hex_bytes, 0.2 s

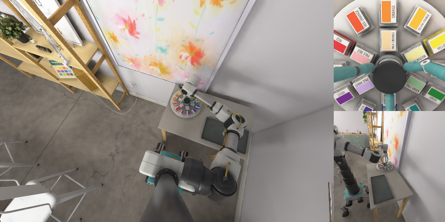R 172 1068 510, 0 100 0, 81 0 59, 55, tips 0 -34 198, 29 16 199, -29 18 199. Base. Camera 1128, 0 93 36, 100 0 0

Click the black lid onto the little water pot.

7FF7F97FA800800800A808007F181381781A8067E680C806800800800
